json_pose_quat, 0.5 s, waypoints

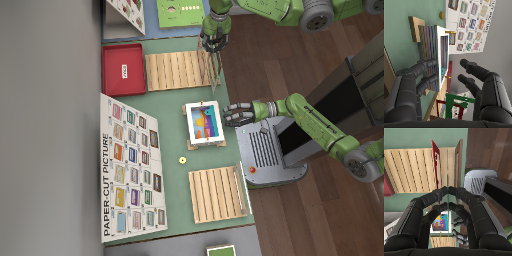R 430 -242 192, 0 -1 -100, -100 0 0, 0, tips 19 -5 145, 18 6 146, -18 6 145, -18 -5 145. L 395 5 74, 98 0 -19, 19 0 98, 43, tips 18 30 146, 18 -29 146, -18 -29 147, -18 29 147. Base. Camera 621 342 941, -9 -34 -94, -99 13 5
{"right": {"position": [0.430, -0.242, 0.192], "rotation": [0.001, 0.709, -0.705, 0.004], "gripper": 0.000, "thumb": [0.019, -0.005, 0.145], "index": [0.018, 0.006, 0.146], "middle": [-0.018, 0.006, 0.145], "ring": [-0.018, -0.005, 0.145]}, "left": {"position": [0.395, 0.005, 0.074], "rotation": [0.450, 0.545, 0.547, 0.449], "gripper": 0.043, "thumb": [0.018, 0.030, 0.146], "index": [0.018, -0.029, 0.146], "middle": [-0.018, -0.029, 0.147], "ring": [-0.018, 0.029, 0.147]}, "base": [0.000, 0.000, 0.000]}

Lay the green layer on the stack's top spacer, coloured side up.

{"right": {"position": [0.443, -0.144, 0.219], "rotation": [-0.001, 0.706, -0.708, -0.002], "thumb": [0.019, 0.024, 0.125], "index": [0.018, -0.035, 0.113], "middle": [-0.018, -0.034, 0.114], "ring": [-0.018, 0.034, 0.114]}, "left": {"position": [0.384, 0.029, 0.102], "rotation": [0.463, 0.531, 0.536, 0.466], "gripper": 0.108, "thumb": [0.018, 0.063, 0.147], "index": [0.018, -0.064, 0.147], "middle": [-0.018, -0.065, 0.147], "ring": [-0.018, 0.064, 0.147]}}
